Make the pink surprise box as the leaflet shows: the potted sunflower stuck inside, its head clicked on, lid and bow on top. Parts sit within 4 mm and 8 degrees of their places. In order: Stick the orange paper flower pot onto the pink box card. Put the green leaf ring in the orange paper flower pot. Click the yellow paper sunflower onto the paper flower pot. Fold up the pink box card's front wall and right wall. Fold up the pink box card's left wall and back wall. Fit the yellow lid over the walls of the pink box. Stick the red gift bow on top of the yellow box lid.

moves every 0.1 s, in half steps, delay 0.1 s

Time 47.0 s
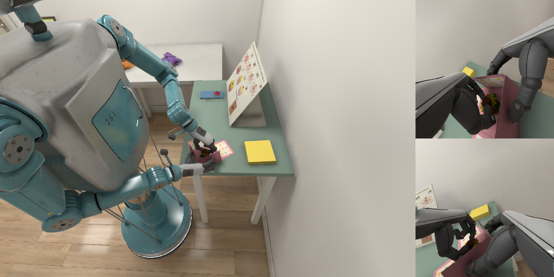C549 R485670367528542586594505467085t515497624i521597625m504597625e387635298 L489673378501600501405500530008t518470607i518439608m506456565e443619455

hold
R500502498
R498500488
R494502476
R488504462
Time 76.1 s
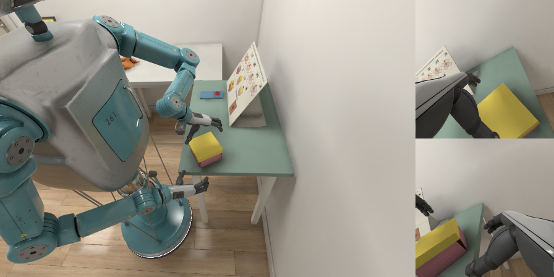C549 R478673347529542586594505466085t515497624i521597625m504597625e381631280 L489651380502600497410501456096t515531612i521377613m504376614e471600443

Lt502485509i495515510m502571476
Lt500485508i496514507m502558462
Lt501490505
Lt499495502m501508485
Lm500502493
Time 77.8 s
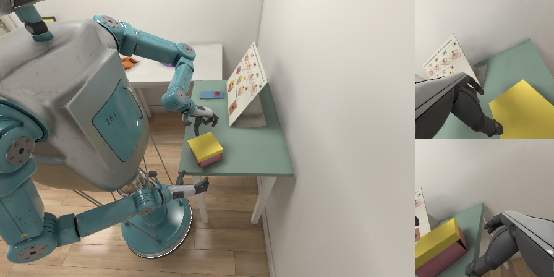C549 R478673347529542586594505466085t515497624i521597625m504597625e381631280 L491653396503600498416501445045t515498624i515419614m506456574e466598456

L517516626502472502500t500490484i500501497e448464580
L519516626502472500500t500493497i501504497e446462572
L519516626500472500500t500494505i501509497m500500497e446462564
L517514626500472500500t500499498i500499500m501500500e448462554
L517514624502472502500t500497496i500503499m500500499e452466544
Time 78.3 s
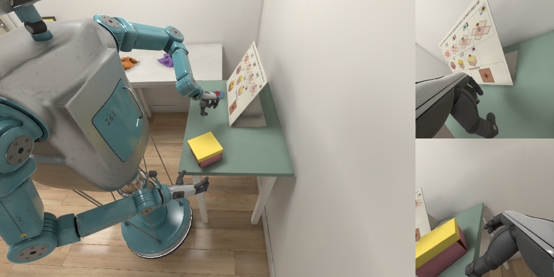C549 R478673347529542586594505466085t515497624i521597625m504597625e381631280 L495657430502600499434500425027t516483613i516425607m506456574e452588477

L519514624502472502500t500502494i499495501m500500501e460466534
L519516626502470500500t500502497m500500501
L519516626500470500500
L517516626500472500500
L517514622502474500500
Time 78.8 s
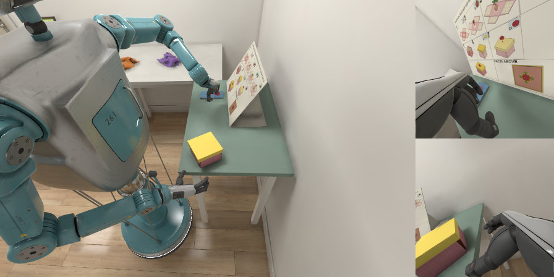C549 R478673347529542586594505466085t515497624i521597625m504597625e381631280 L500661464501600499456500410029t516483607i516423607m506456574e441579486

L517512610502476500500
L515510594502478500500
L510508570502484500500
L506506544500490500500
L502502520
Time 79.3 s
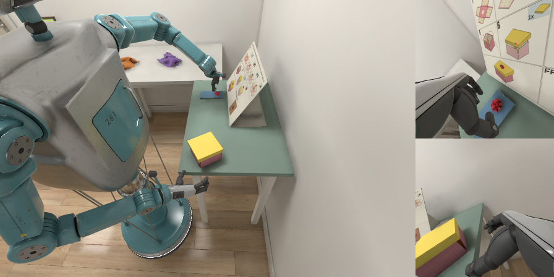C549 R478673347529542586594505466085t515497624i521597625m504597625e381631280 L504664492500600500476500403029t516483607i516422607m506456574e438578488

L500500506
hold
hold
L500516498
L502532498
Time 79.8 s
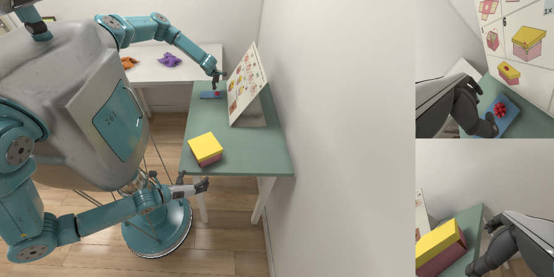C549 R478673347529542586594505466085t515497624i521597625m504597625e381631280 L504665495500600500478500402029t516483607i516422607m506456574e438578488

L500542498e518516488
L500542500
L502538500
L500536500
L500528500
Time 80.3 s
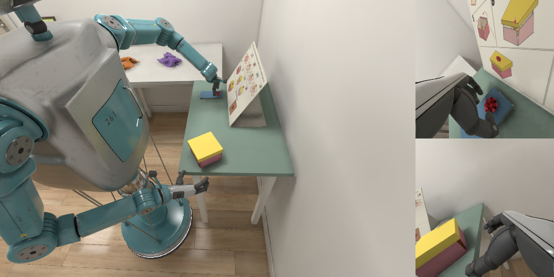C549 R478673347529542586594505466085t515497624i521597625m504597625e381630280 L504676494500600500478500402029t516483607i516422607m506456574e442583485

L500520500
L500510500
hold
L500500500
hold
Lt500498500i500503500
Lt501495500i501505500
hold
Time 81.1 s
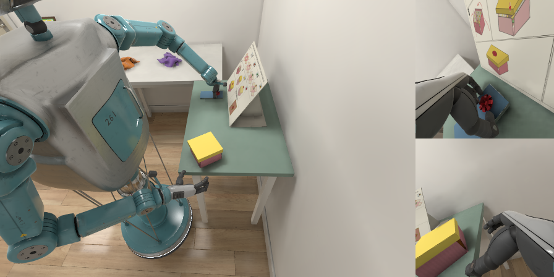C549 R478673347529542586594505466085t515497624i521597625m504597625e381630280 L504679495500600500478500402027t516483607i516424608m506456574e443585483

Lt501496500i501505500
Li500505500
Lt500498500i500505500
Li500505500
Lt500501500i500501500
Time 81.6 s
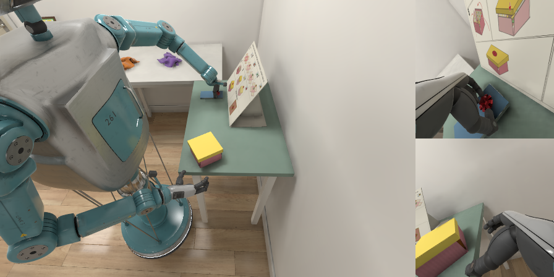C549 R478673347529542586594505466085t515497624i521597625m504597625e381630280 L504679495500600500478500402019t517478607i517431608m506456574e443585483

Lt500499499i500502499m500500498
Li500501499m500500497
Lt500497499i500503499m500500497
Lm500500497
Lm500500497
Lm500500497
hold
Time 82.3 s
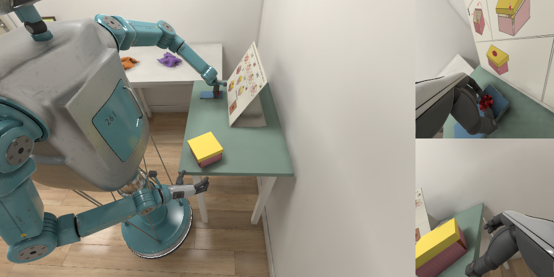C549 R478673347529542586594505466085t515497624i521597625m504597625e381630280 L504679495500600500478500402017t517476606i517432607m506456570e443585483

L500496500
L500478500
L500458498
L498446494500502500500t500498500i500503500
L498442486500506500500
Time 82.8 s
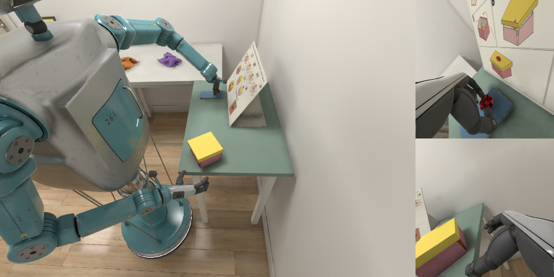C549 R478673347529542586594505466085t515497624i521597625m504597625e381630280 L504673494500600500478500402016t517476606i517433607m506456568e442583485

L496446468500514500500
L494454448500524500500
L490468422500538502500
L485482398500548502500
L483492386500554500500t500498499i500504498
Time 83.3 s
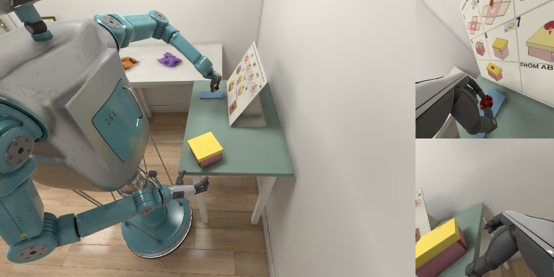C549 R478673347529542586594505466085t515497624i521597625m504597625e381630280 L502661480500600500456500410015t517475607i517434608m506456568e437576489

L483494382500556500500
L483494382500556500500e512506494
L483492382498556500500
L483492382498556502500
L481494380500556502500
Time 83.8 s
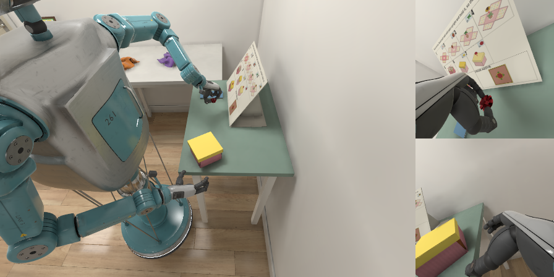C549 R478673347529542586594505466085t515497624i521597625m504597625e381630280 L498659448501600501417501444014t517474606i517435607m506456568e438578488

L483492382500556500500
L483492382498556500500e536520476
L483492382498556502500
L485492382500554502500
L483492382500554500500
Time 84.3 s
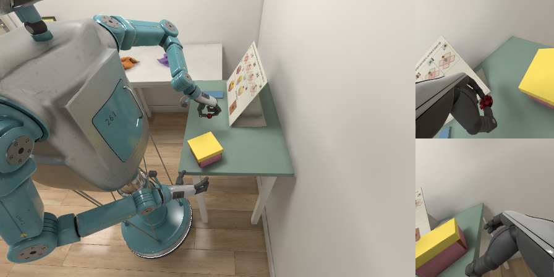C549 R478673347529542586594505466085t515497624i521597625m504597625e381631280 L494657416500600501400500494013t517474606i518435607m506456568e447584482

L483492384498556500500e550518456
L485492388498554500500
L487494398500548500500
L488502420500538502500
L490510442498528502500
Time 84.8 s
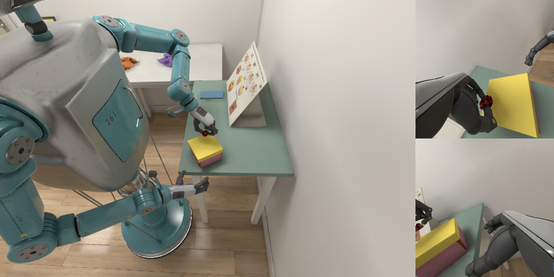C549 R478673347529542586594505466085t515497624i521597625m504597625e381631280 L490655386500600501409500541013t517474606i518435607m506456568e460590469

L496522468498514500500
L498528488500506500500
L500520500
L500506500
hold
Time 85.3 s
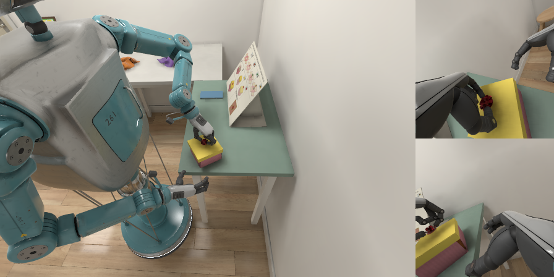C549 R478673347529542586594505466085t515497624i521597625m504597625e381631280 L489660380500600501414499550013t517474606i518435607m506456568e463594464

hold
L500508500498498500500
L500514502
L500514502498500498500
L500512500e500500498
L502510500
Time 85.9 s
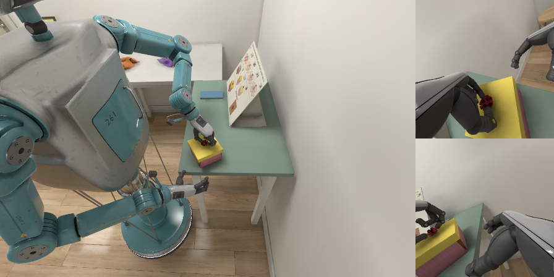C549 R478673347529542586594505466085t515497624i521597625m504597625e381631280 L489662380500600500413500550013t517474606i518435607m506456568e462595464

L502508500
hold
hold
hold
Li500501500
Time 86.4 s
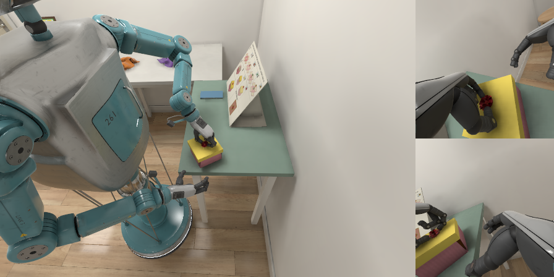C549 R478673347529542586594505466085t515497624i521597625m504597625e381630280 L489664380501600500413501550013t517474606i518435607m506456568e462595463

L500498500i500501500
Lt500501500i500499500
L500498500t500502500i500498500
L500494500t500503501i500497500
L500488500t500504501i500497500
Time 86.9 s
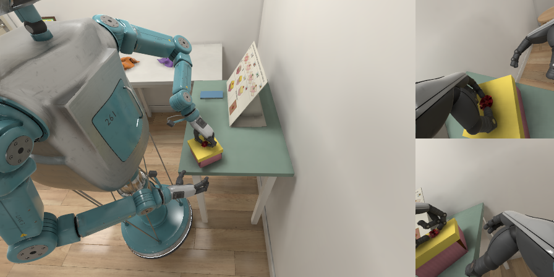C549 R478673347529542586594505466085t515497624i521597625m504597625e381630280 L489664380501600500413501550014t517475606i517434608m506456568e462595463

L500480500t499505500i499494500m500500502
L500476500t499503500m500500504
L500482500m500500505
hold
Lm500500502
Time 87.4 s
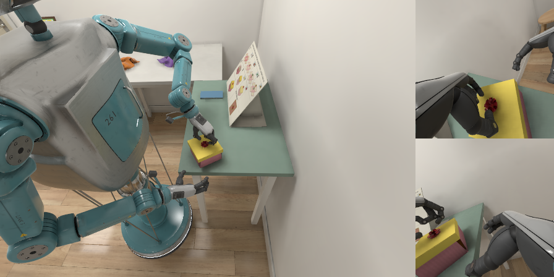C549 R478673347529542586594505466085t515497624i521597625m504597625e381630280 L489659380501600500413501550023t516480607i517427608m506456572e463593464

Lm500500501
L502500498
L510500494m500500501
L522498488
L526498484
L524502484
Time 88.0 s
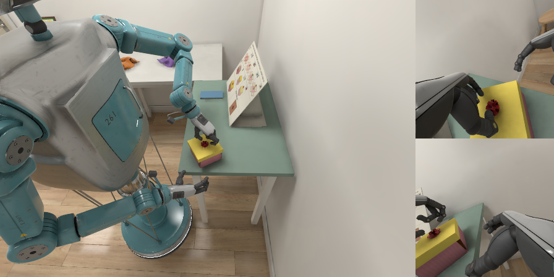C549 R478673347529542586594505466085t515497624i521597625m504597625e381630280 L491659379501600500413501550023t516480607i516427608m506456574e464593463

L516506490
L506508498
L500508502
L498508502
L498506500
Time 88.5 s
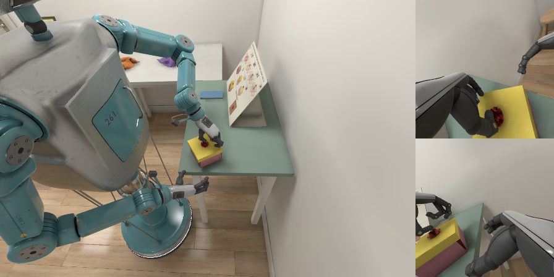C549 R478673347529542586594505466085t515497624i521597625m504597625e381630280 L495660377501600500413501550023t516480607i516427608m506456574e465594460

L500506500
Lt501500500
hold
hold
R498490492 L500488500
R494482482 L498468500e510480504
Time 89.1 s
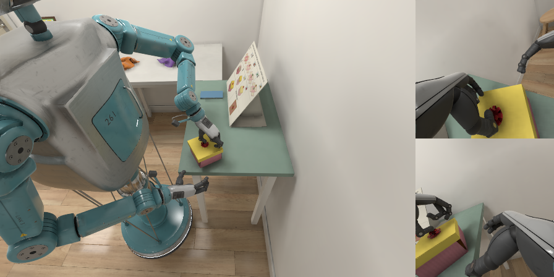C549 R478673347529542586594505466085t515497624i521597625m504597625e381630280 L495660377500600500413500550023t516479606i516427608m506456574e465594460

R494478478 L490446498
R494478480 L482434496
R492478480 L474436496
R492480482 L470448496
R494482482 L476462496
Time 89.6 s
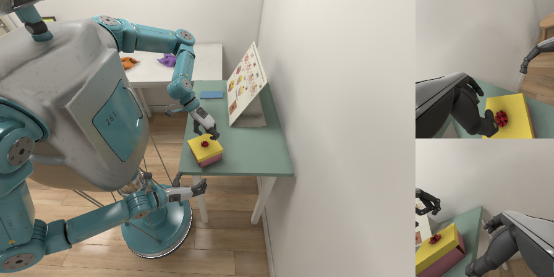C549 R476667341529542586594505466085t515497624i521597625m504597625e378628275 L490646376501600499413501550023t517479606i516427608m506456574e467588462

R496484484 L484476498
R498490490 L492488498
hold
hold
hold
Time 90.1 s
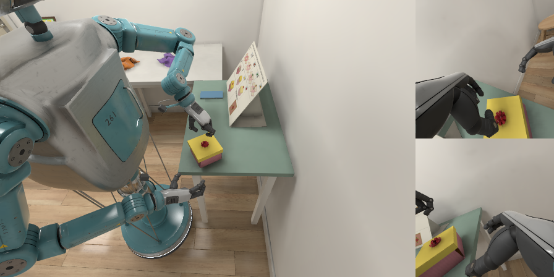C549 R475664338529542586594505466085t515497624i521597625m504597625e377626272 L487641376501600500413501550023t517479606i516427608m506456574e468587462

hold
hold
hold
hold
hold
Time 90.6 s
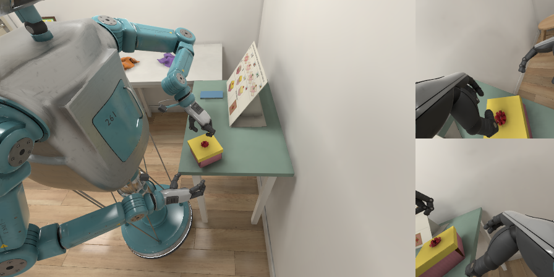C549 R475664338529542586594505466085t515497624i521597625m504597625e377626272 L487641376501600500413501550023t517479606i516427608m506456574e468587462

done
